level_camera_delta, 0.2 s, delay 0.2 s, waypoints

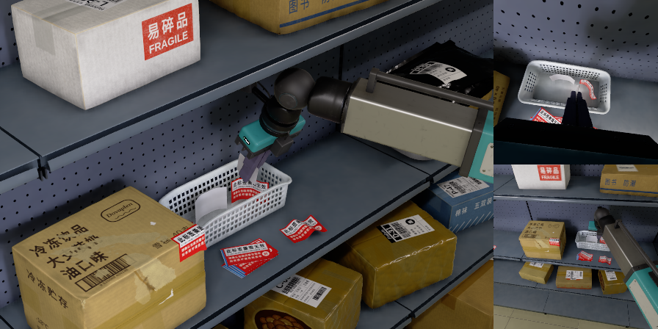R -6 899 1380, -31 88 35, 74 0 67, 2. Camera 1016, 0 54 84, 100 1 0

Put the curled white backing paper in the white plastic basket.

R489500494501500501498
